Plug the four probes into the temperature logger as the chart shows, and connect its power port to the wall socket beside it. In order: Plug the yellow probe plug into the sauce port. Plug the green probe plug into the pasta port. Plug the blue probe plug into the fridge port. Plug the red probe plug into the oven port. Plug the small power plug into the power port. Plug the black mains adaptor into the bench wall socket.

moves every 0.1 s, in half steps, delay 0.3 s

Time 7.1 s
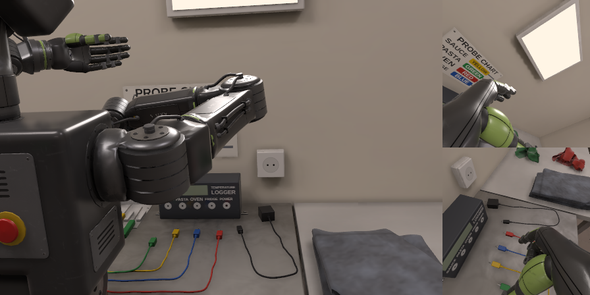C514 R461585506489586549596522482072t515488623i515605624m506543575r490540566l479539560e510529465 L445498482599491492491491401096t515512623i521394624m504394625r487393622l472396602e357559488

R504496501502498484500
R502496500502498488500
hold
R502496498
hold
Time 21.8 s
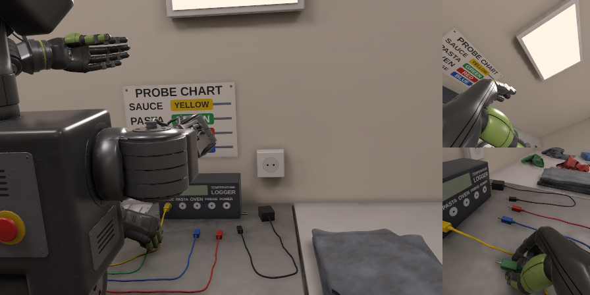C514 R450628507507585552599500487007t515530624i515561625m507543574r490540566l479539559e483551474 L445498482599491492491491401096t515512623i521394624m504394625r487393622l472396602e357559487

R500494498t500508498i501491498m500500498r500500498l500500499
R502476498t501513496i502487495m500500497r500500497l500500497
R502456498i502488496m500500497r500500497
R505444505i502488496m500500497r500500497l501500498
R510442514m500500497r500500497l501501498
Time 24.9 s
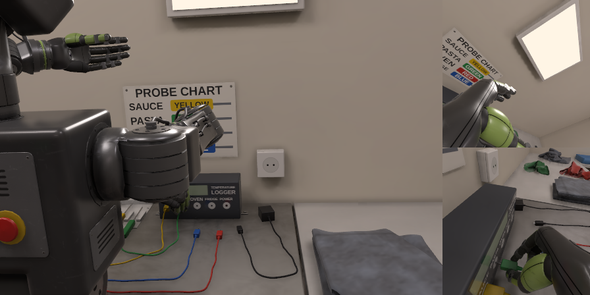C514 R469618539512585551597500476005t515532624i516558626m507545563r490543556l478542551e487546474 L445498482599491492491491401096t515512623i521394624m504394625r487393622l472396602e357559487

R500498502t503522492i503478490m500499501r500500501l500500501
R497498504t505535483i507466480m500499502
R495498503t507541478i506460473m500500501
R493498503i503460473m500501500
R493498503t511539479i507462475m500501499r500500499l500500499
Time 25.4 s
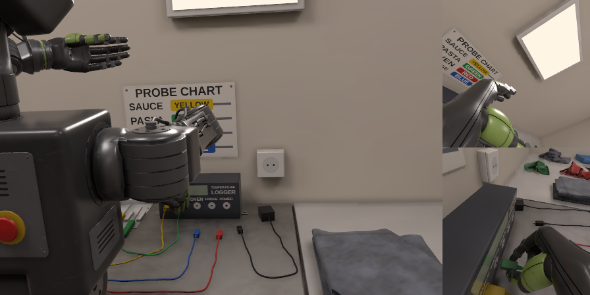C514 R469618539512585551597500476003t514534624i522558626m507545563r490543556l478542552e487546474 L445498482599491492491491401096t515512623i521394624m504394625r487393622l472396602e357559487

R495498503
R495500507
R496500510
R496500514
R496500516
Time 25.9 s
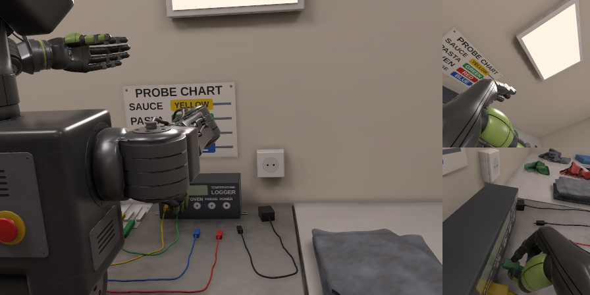C514 R468618540512585550597500476001t512535623i516556625m507545563r490543556l478542551e485547474 L445498482599491492491491401096t515512623i521394624m504394625r487393622l472396602e357559487

R496500516
R495500517
R497502520t512535480m500500499
R497502520
Rt509534480
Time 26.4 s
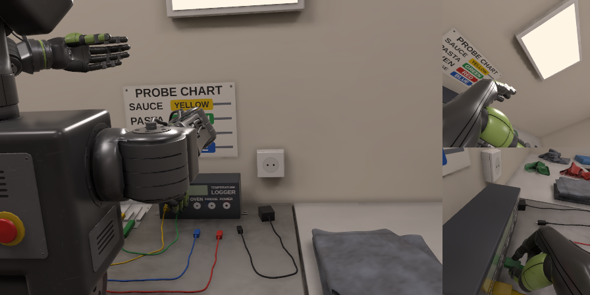C514 R468618542513586550597500476000t512538623i516560625m507545563r490543556l478542551e483548475 L445498482599491492491491401096t515512623i521394624m504394625r487393622l472396602e357559487

hold
R498500510
R498500498
R501498492t508531482i510452473
R502498490
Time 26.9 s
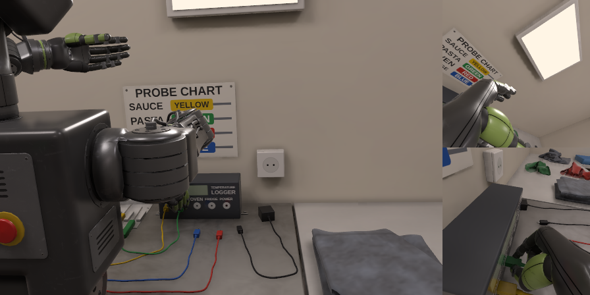C514 R467618543513586550597500476000t512542621i515565626m507545562r490543556l478542551e482548475 L445498482599491492491491401096t515512623i521394624m504394625r487393622l472396602e357559487

R502498490
hold
hold
hold
R501498494t505525487i506462483
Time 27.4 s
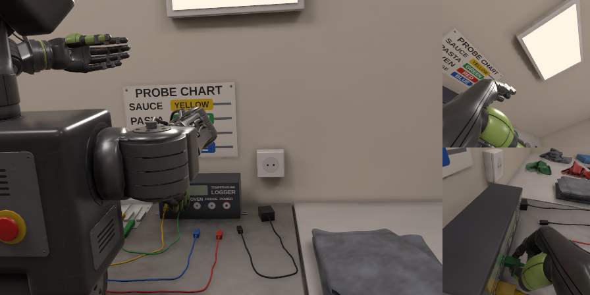C514 R468618543512585551597500477000t513541621i516565626m507545562r490543556l478542551e484547475 L445498483599491492491490401096t515512623i521394624m504394625r487393622l472396602e357559488

R505500495t502509497i502486497
R507500493t500499500i500501500
R507496491t500499499i499505499
R507480483t499497499i499507499
R507462471t500486501i499511499m500499505r500500503l501499504
R513462453500496500500t502483502i500505500m500498507r500499504l500499503
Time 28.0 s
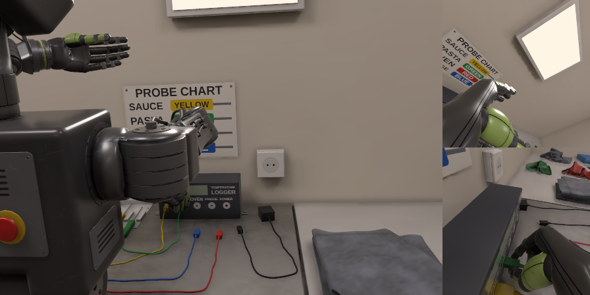C514 R468618542512585551597500477002t513538623i517564627m507545562r490543556l478542551e484547475 L445498482599491492491491401096t515512623i521394624m504394625r487393622l472396602e357559488

R524476437500492500500t502488502i500501500m499499508r500498507l501498506
R536490423500490498500t501496501m499500506r500499504l500500503
R541502417500488500500m500500504r499501503l500500503
R538518425500490500500m500500502r500500502l500500502
R532528440500494500500m500500502r500500502
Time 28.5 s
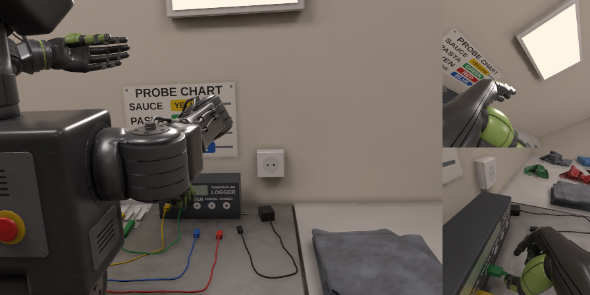C514 R471612533511585551598500480022t515522624i515573626m507543569r490541560l478540555e494540473 L445498482599491492491491401096t515512623i521394624m504394625r487393622l472396602e357559487

R521536459
R510534475r500499501l501500501
R504522486500500500500r500499501
R501506496r500499501l501499501
hold
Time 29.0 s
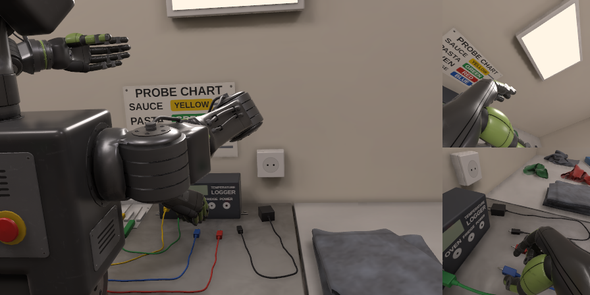C514 R480618515507585552599500487021t515522624i515573626m506544574r490541564l478540559e508540467 L445498482599491492491491401096t515512623i521394624m504394625r487393622l472396602e357559487

R498498498
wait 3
R498498500
hold
R498498498
hold
hold
R499508504t500505500i499494500
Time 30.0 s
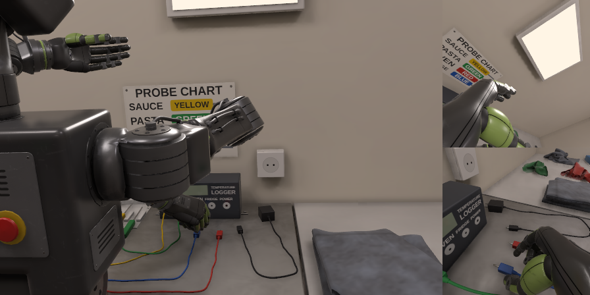C514 R480621514507585552599500487021t515522624i515573626m506544574r490540566l479539560e508542467 L445498482599491492491491401096t515512623i521394624m504394625r487393622l472396602e357559487

R499520508500502500500
R499522508i500494500
R499518506t500504500i500493500
R500518502t500504500i501493500
R500516498t500504500i501493500
R498508498t500504500i501493500
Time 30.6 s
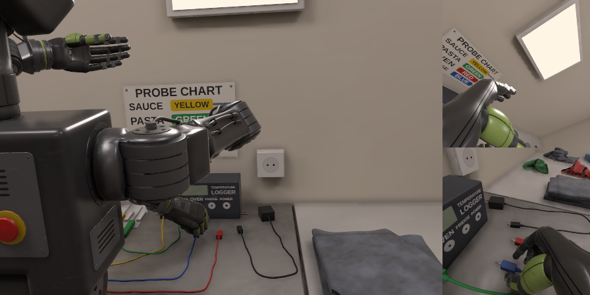C514 R480625516507585552599500486014t515527624i515567626m506544574r490540566l479539560e507544468 L445498482599491492491491401096t515512623i521394624m504394625r487393622l472396602e357559487

Rt500504500i501493500
Rt500501500i500497499
Rt501505498i501493497m500500499r500500499l500500499
Rt501510497i502490496m500500497r500500497l500500497
R500494498t501513496i502489496
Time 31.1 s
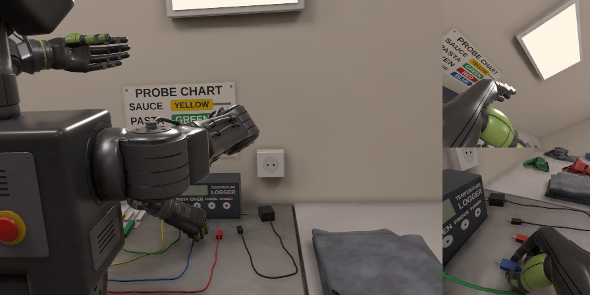C514 R480628516507585552599500486006t515531625i516558627m506544574r490540566l479539560e506547468 L445498482599491492491491401096t515512623i521394624m504394625r487393622l472396602e357559487

R502476500m500500497r500500497l501500497
R505456507500502500500i501489496m500500497r500500497l501501497
R517452523m500500497
R528462541500504500500m500500497r500500497l500500498
R536476554500506500500m500500497l500500498
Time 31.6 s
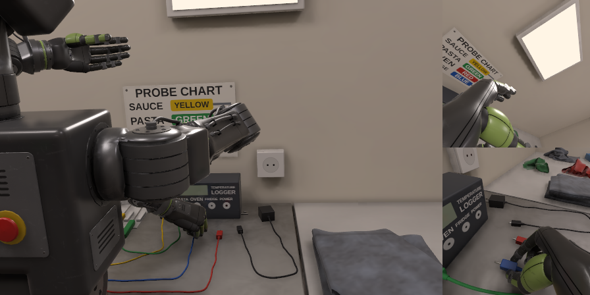C514 R480625516507585552599500486004t515531624i516557626m506544571r490540562l479539556e506545468 L445498482599491492491491401096t515512623i521394624m504394625r487393622l472396602e357559487

R537488558500506500500m500500497r500501497l500500498
R529496551500504500500
R516500539m500500497l500501499
R505500521
Rm500501498r499501499l500501499
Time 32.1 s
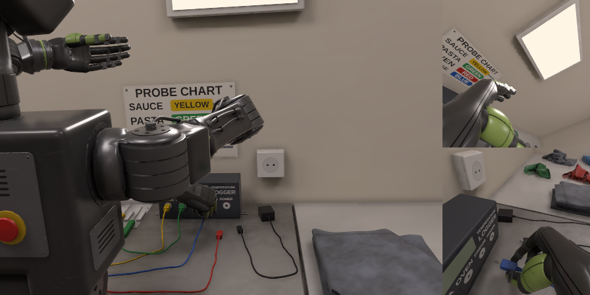C514 R489618529509585551598500481004t515531624i516557626m506544566r491540558l479540553e508541467 L445498482599491492491491401096t515512623i521394624m504394625r487393622l472396602e357559487

hold
hold
R506498503m500500499r500502499l500501499
R509498507500496500500
R507498507
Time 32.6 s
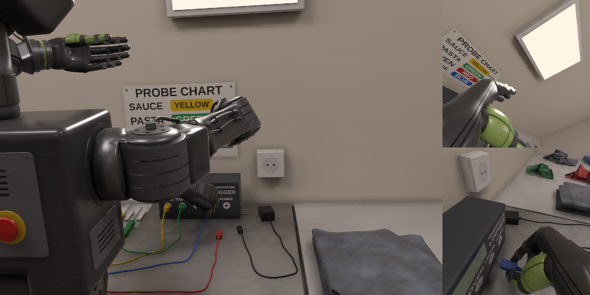C514 R490618533510585551598500481005t515531624i516557626m506545563r490541557l478541552e507542468 L445498482599491492491491401096t515512623i521394624m504394625r487393622l472396602e357559487

R503496505
R499496504
R499496504
R500498502
R500498500
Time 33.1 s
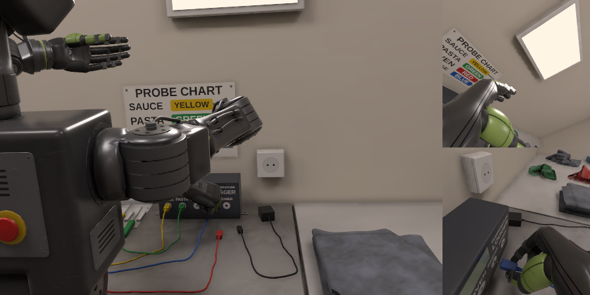C514 R492618535509585551599500483005t515531624i516557626m507545563r490543556l478542551e508542468 L445498482599491492491491401096t515512623i521394624m504394625r487393622l472396602e357559487

hold
hold
R498498502t504522492i504479491m500500502r500499501l501500501
R495498503t506535483i507466481
R495498503t507541478i509460475m500500501r500500501
R495498505i509460474m500500499r500501500
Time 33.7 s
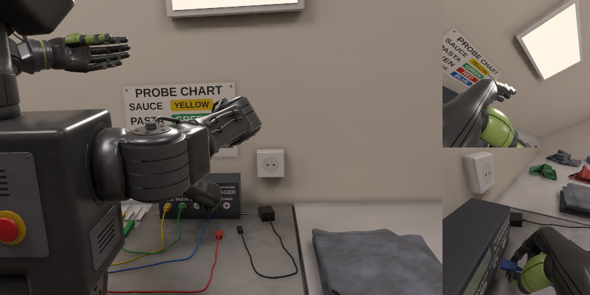C514 R492618536509585551599500483005t514531624i516557626m507545563r490543556l478542551e507542468 L445498482599491492491491401096t515512623i521394624m504394625r487393622l472396602e357559487

R493498505r500501499
R493498507l500500499
R495498509t506538479i509458473
R494498513
R492498513
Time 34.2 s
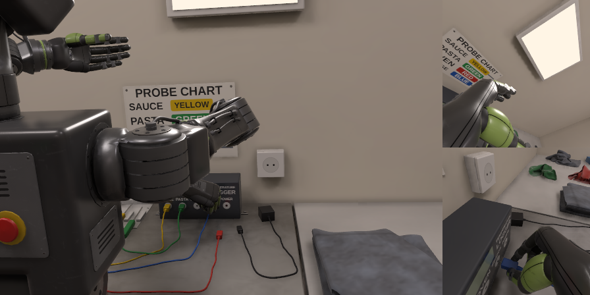C514 R491618536509586551598500483002t515534623i516558626m507545563r490543557l479542552e506542468 L445498482599491492491491401096t515512623i521394624m504394625r487393622l472396602e357559487

R494496515t506536481i510457472
R493498517
R493498519t506534482i511454471
R493498521
R495498521t507532483i511452470
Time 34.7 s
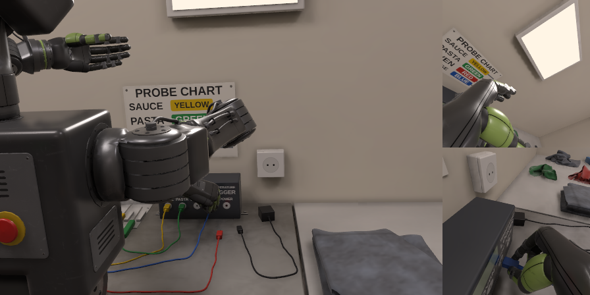C514 R491618538509586551598500482001t515537622i515561626m507545563r490543556l478542551e504543469 L445498482599491492491491401096t515512623i521394624m504394625r487393622l472396602e357559487

R495498519502498500500t507533481i510453472
hold
R495498505
R496498499
R497498495t508531483
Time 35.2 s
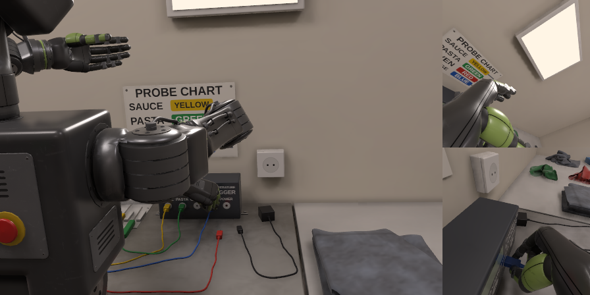C514 R490618540510586550598500482000t512540621i515564626m507545563r490543556l478542551e503544470 L445498482599491492491491401096t515512623i521394624m504394625r487393622l472396602e357559487

R497498491
hold
R499496496
R499496496
hold
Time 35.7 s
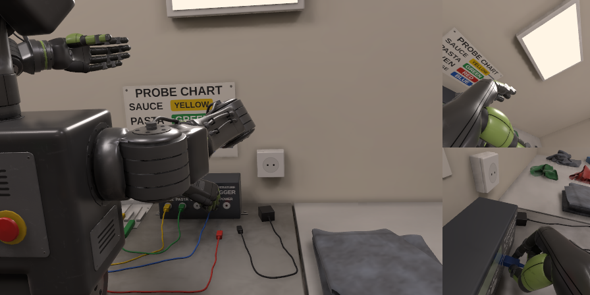C514 R490618539509585551598500483000t515540621i515564627m507545563r490543556l478542551e504543469 L445498483599491492491490401096t515512623i521394624m504394625r487393622l472396602e357559487

Rt503525488i507461482
R501498496t501509497i502486496
R503498496t500499500i500501500
R505498495t500498500i499504500
R507494493t500496499i499506499
R504476484t500486501i500510499m500499505r500498503l500498504
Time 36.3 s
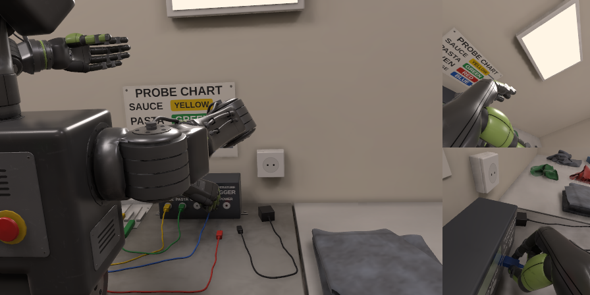C514 R490618539509585551599500483000t514539622i516563627m507545563r490543556l478542551e504543469 L445498482599491492491491401096t515512623i521394624m504394625r487393622l472396602e357559488

R500460472t500484501i500507499m500499504r500497504l500499503
R501462458496506501500t500488502i500503500m500500506r500498506l501498505
R505474444490514502500t500496501i500499500m500500506
R507488428481520503500m500500506r500500502l500500502
R509500418477522505500r500500502l500500502e516490490
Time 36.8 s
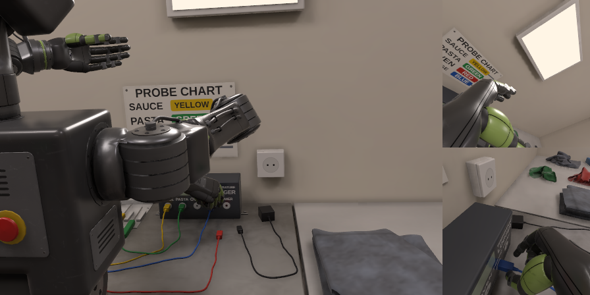C514 R491614536509585551599500483018t515525623i515573626m507544567r490541559l478540553e508540467 L445498482599491492491491401096t515512623i521394624m504394625r487393622l472396602e357559487

R510512425481520505500r500500502
R508520438485516504500m500500501l500500502
R505528454r500500502l500500502
R503532468r500500502
R500522484
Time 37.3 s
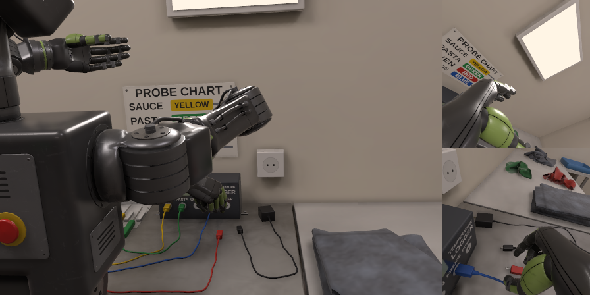C514 R493613517513592537594500467022t515521624i515573626m507544573r490540564l479539558e513536464 L445498482599491492491491401096t515512623i521394624m504394625r487393622l472396602e357559488

R499508494
hold
hold
R504508503510490498500t501504500i500494499
R507522505519478495500
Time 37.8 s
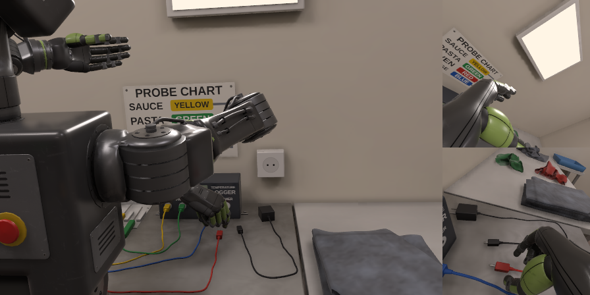C514 R494619510513594533593500464022t515521624i515573626m507544574r490540566l478539559e515540463 L445498482599491492491491401096t515512623i521394624m504394625r487393622l472396602e357559488

R508530503523474495500t500504500i500495500
R506528503521476497500t500503500i500497500
R502524500514482498500t500503500i500496500
R498518498509490497500t500503500i500495500
R498508498504496499500t500504500
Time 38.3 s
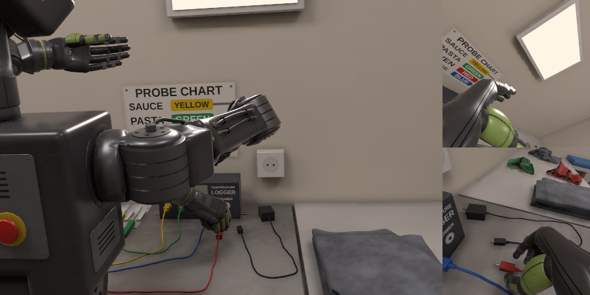C514 R495623512511589544597500476016t515525624i515567625m507544574r490540566l478539559e517541462 L445498482599491492491491401096t515512623i521394624m504394625r487393622l472396602e357559488

Ri500496500
Rt500504500i501495500
R498498498t500503500i501495500
Rt499504500i500497500
R498494498t500503499i500497499
